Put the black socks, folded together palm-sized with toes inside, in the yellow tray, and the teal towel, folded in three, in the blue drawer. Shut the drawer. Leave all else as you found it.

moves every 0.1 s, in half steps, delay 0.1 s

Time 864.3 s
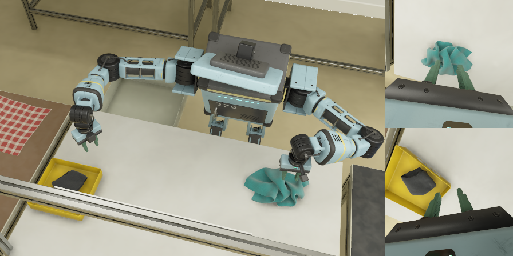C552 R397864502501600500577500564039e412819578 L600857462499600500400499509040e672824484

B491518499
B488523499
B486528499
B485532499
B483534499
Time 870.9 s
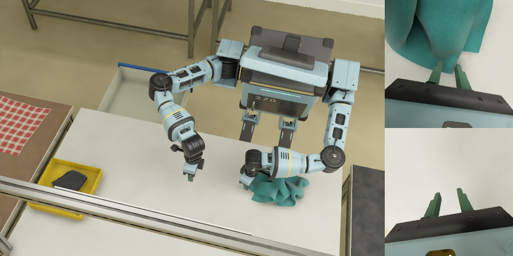C552 R504877476500600500527500596039e470816545 L567906482503600504442505419030e642849480

L499504498495498504490
L499504496495498504490
L499504496495500504491
L499504496495500504494
L499504496497500503495
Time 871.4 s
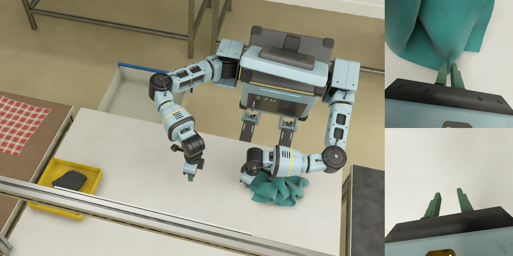C552 R504877476500600500527500596039e470816545 L567906482501600501442501419005e644849480

hold
hold
hold
R504506499 L507484496498510501490
R509510497 L515460495497522499500
R513512496 L520442496500532500500
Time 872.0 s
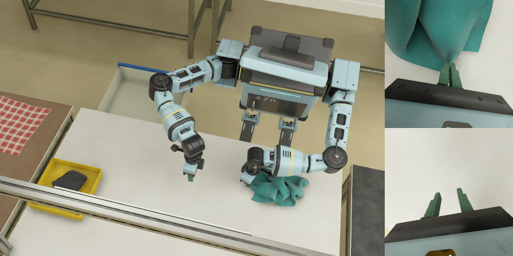C552 R505878476500600500527500596039e470817545 L568905482500600500439500420004e645849479

R518514496 L523436499500536500500
R523516494 L525440498500536500500
R530516494500502500500 L527448498499536498500e523464488
R536516494500504500500 L530458496499538498500e526466489
R544516494502504499500 L533464498500538500500
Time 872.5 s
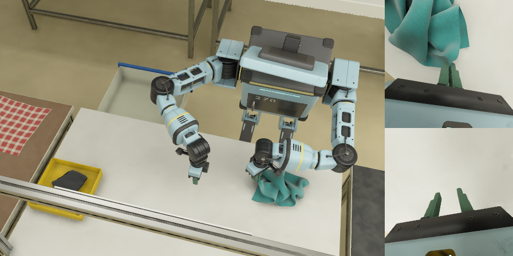C552 R510881475500600500528500596039e472818542 L574889481500600499418499443004e651840476

R550516492502506499500 L533468498500536500500
R554516491502506499500 L532472496502536499500
R554516491502506499500 L532476496501538497500
R554518491502506499500 L535478497499536498500
R556518492502506499500 L535478497500536500500
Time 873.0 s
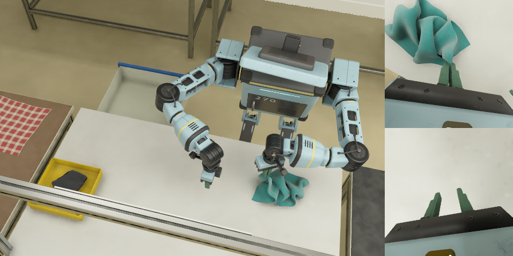C552 R524886473500600502533498595039e478820533 L583881481500600500403500476004e660835475

R558518491500506500500e532500468 L534478495500536500500
R560518491499506498500 L536480494500536500500
R560516491501506497500 L537482496500538500500
R561518493502506499500 L535482497499538498500
R560516491502506499500 L534480495499536498500
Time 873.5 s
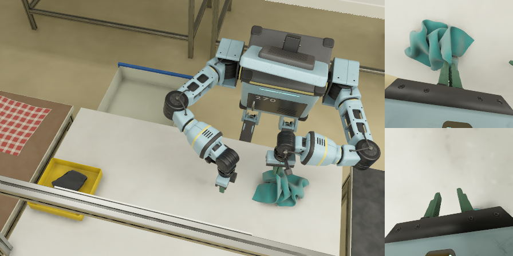C552 R540891471501600503538496592039e487822525 L593875480500600499401500510004e669831475

R560518491502506499500 L537480496500536500500
R560518491501506497500 L537482496502536499500
R560518491501506497500 L535482497502536499500
R558518491502508499500 L534480495500536500500
R559518493502508499500 L534480495499538498500
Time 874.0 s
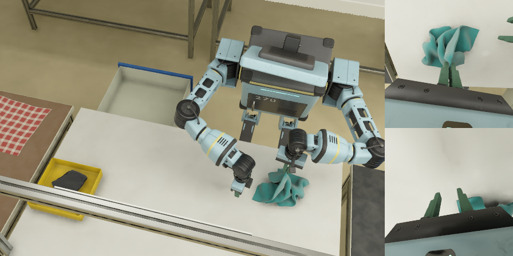C552 R557896468503600505543494590039e499826516 L603870479500600500410500543004e679829476

R558516491500506500500 L535482497499536498500e532484506
R550514492500504500500 L528484497500530500500
R537512496500504500500 L522488497500524500500
R520506498 L512494498
R506502498499500498500 L504498499500504500500
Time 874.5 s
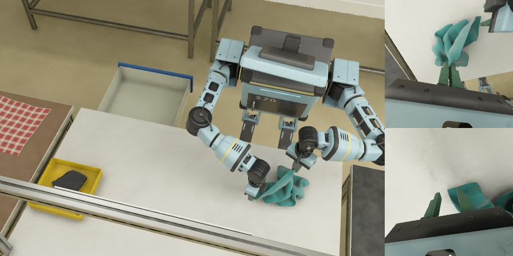C552 R571900467503600506549493587039e510829511 L611865478500600499427500568004e687826477

hold
L498500501
hold
hold
hold
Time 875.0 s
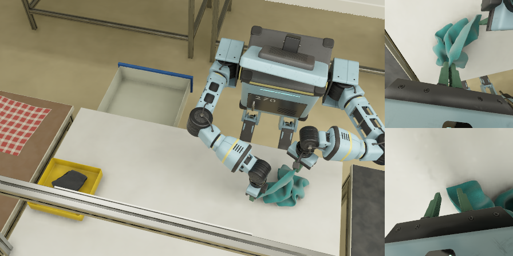C552 R571900467504600506549493587039e510829511 L611865478500600499428500569004e687826478

hold
hold
hold
hold
R504504501500504500500
R507508502500506500500
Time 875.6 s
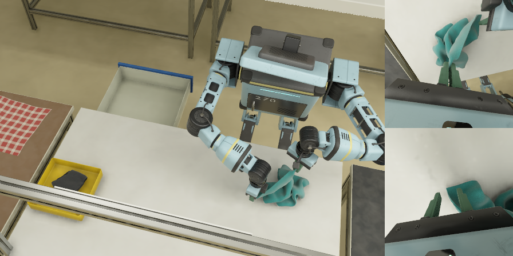C552 R571900467504600506549493587039e510829511 L611865478500600499428500569004e687826478

R507512502501506502500
R506510500
R506510500500504500500
R504510501500506500500
R503510501
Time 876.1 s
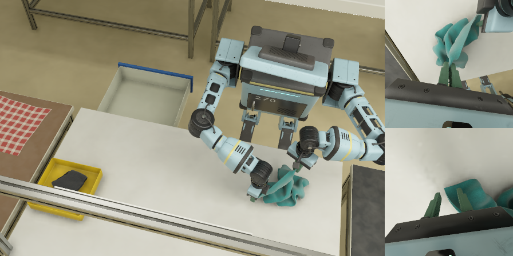C552 R573903467503600506553493585039e512831510 L611865478500600499428500569004e687826478

R503510501
R501512502
R500512500
R500512500
R500510500e502498499
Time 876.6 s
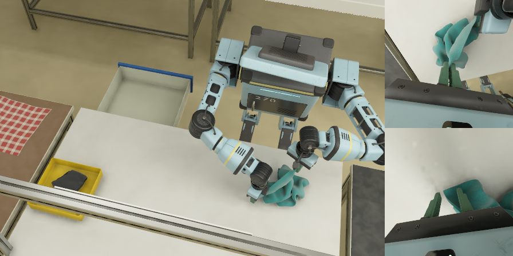C552 R574906467503600506554493584039e513832510 L611865478500600499428500569004e687826478

R500510500
R499512498
R500500500
hold
hold
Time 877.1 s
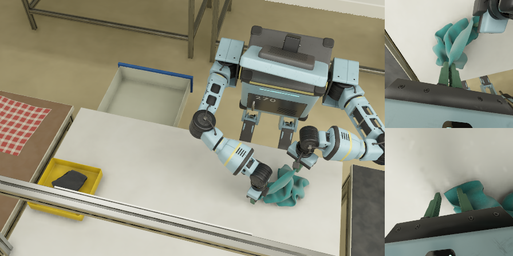C552 R574907467503600506554493584039e513832510 L611865478500600499428500569004e687826478

hold
hold
hold
hold
hold
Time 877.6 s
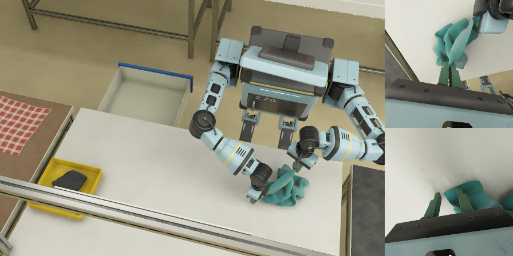C552 R574907467503600506554493584039e513832510 L611865478500600499428500569004e687826478

hold
R497502499498500501488
R497504499496500501475
R498504501497500503500
R497504499497500503490
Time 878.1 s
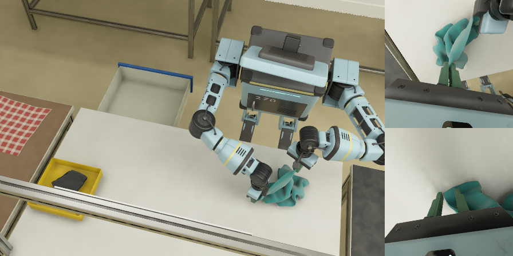C552 R574907467503600505554494584022e513832510 L611865478500600499428500569004e687826478

R497506497495500504493
R497506497495500504494
R495506497495500504500
R495506497495500504500
hold
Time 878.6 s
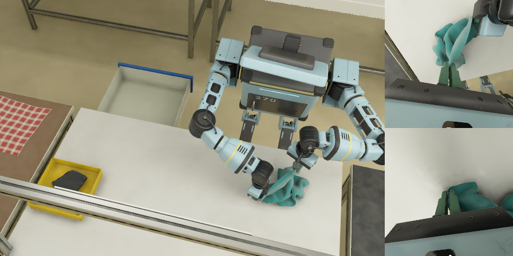C552 R574907467501600501554498584006e513831510 L611865478500600499428500569004e687826478

R495506497499502503500
hold
hold
hold
hold
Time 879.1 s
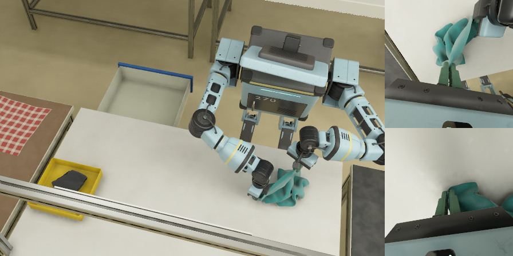C552 R574907467501600500554499584006e513831510 L611865478500600499428500569004e687826478

hold
hold
hold
hold
hold
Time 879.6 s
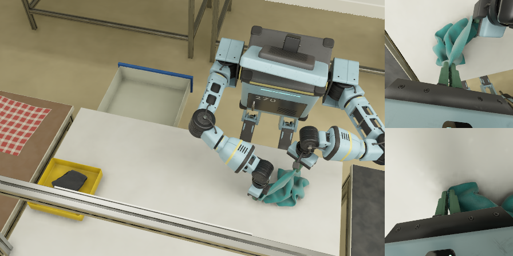C552 R574907467501600500554500584006e513831510 L611865478500600499428500569004e687826478

hold
R485484501497496503500 L497492492497512499500
R475458502496494506500 L495486485496524495500e491476497
R470438504494492506500 L493480479494530494500e489462497
R469430508493490504500 L493480479492534494500e489468497
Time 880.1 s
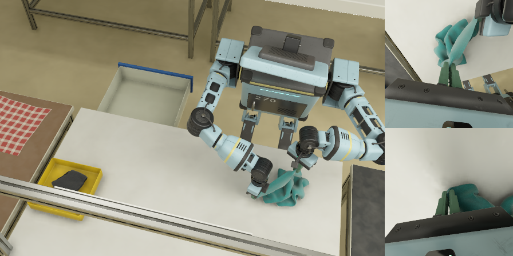C552 R571902467499600498552502585005e510828511 L611863476501600498434502575004e686824477

R469426508493488504500 L493480479492536496500e487478498
R469426508493488504500 L492480477492536496500e489474499
R468426506493488504495 L492478475492536496500e494462502
R466428507493488504500 L492480477492536496500e494470502
R468426506493490504500 L492478477491536497500
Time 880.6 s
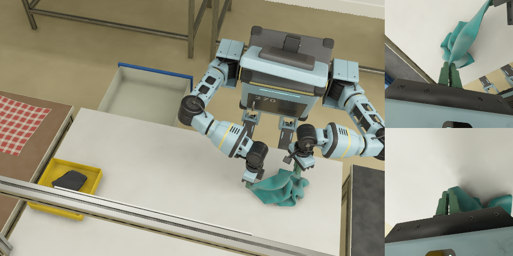C552 R563883469495599491542510590003e501815516 L609858470504599490462510592004e683815477

R469426508493490504500 L494480477491536497500
R468424506491488505500 L494478477489536497500
R468418504491488503500 L492470477489536499500
R468412506489490504500 L492460477487534500500
R470404504487490506500e478452535 L492452475485534501500
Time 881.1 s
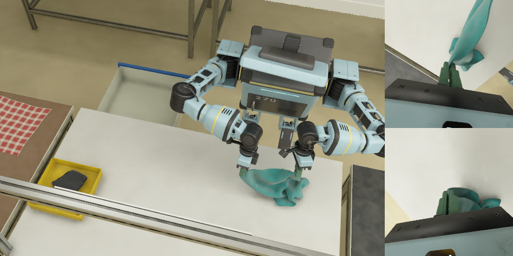C552 R554861471493598482532519593003e493804523 L607851463501598481495519598004e682812477

R473398501485490507500e484448535 L492442477485530501500
R477394499485492505500e488452533 L494432477484524501500
R480394496485494505500e495456529 L495422478482518502500
R487394492483496506500e502456525 L494412483482514504500
R491394490481498506500e509456520 L495404485480508504500
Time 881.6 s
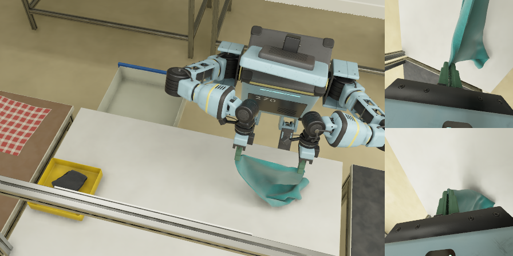C552 R547833471491594468524533591003e489792532 L605834457494594467519533592004e683804479

R494390489480498504500e513454519 L498396486478504505500e496444518
R496392489480498504500 L498394486480502504500e499428528
R498390488479500507500 L496392487480500504500e495430529
R498392488479500507500 L496392487478500505500e489444525
R498392488480500504500 L498392486478500505500e489452523
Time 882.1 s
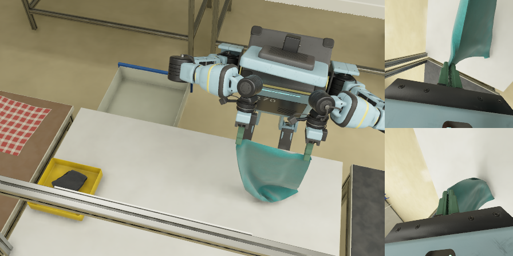C552 R545804468487587452520550584002e492780537 L604806454488587452521550584004e682788485

R499412490482500504500 L498410488483500506500e487464519
R499432492487500504500 L497430491487500504500e490472516
R498462494492500503500 L498462494
hold
L499502498498500501500
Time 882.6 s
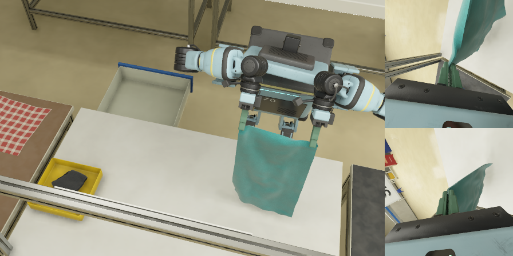C552 R545782466485579441518561577002e497772540 L604784451485579441519561577004e679779489

hold
hold
hold
hold
hold
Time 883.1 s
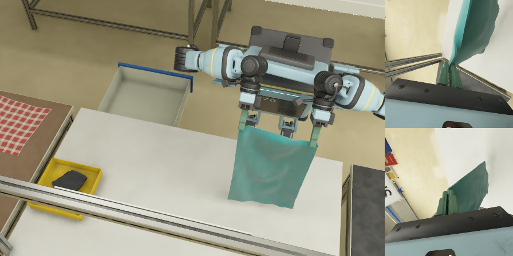C552 R545782465485579441518561577002e497772540 L604785451485579440519561577004e679779489

hold
hold
hold
hold
hold
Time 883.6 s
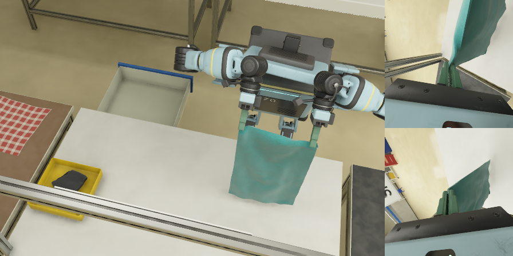C552 R545783465485579441518561577002e497772540 L604785451485579440519561577004e679779489

hold
hold
hold
hold
hold
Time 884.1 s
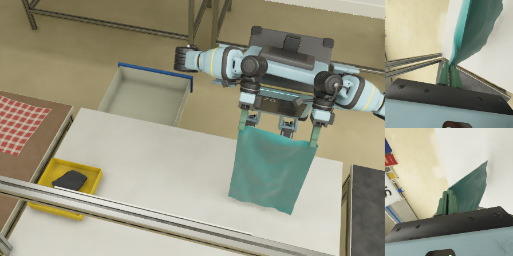C552 R545783465485579441518561577002e497772540 L604785451485579440519561577004e679779489

hold
hold
hold
hold
hold
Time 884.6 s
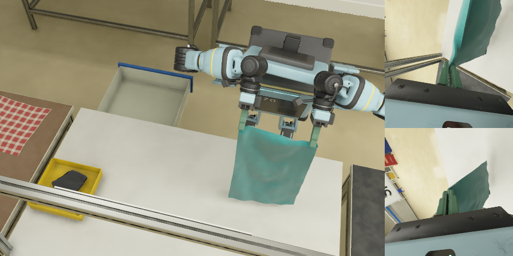C552 R545783465485579441518561577002e497772540 L604785451485579440519561577004e679779489

hold
hold
hold
hold
hold
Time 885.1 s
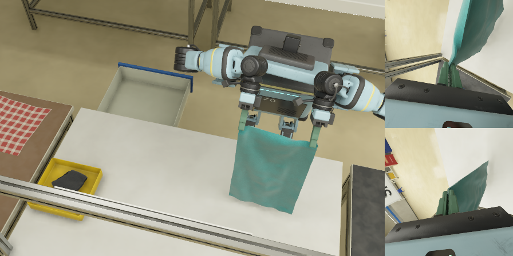C552 R545783465485579441518561577002e497772540 L604785451485579440519561577004e679779489

hold
hold
hold
hold
hold
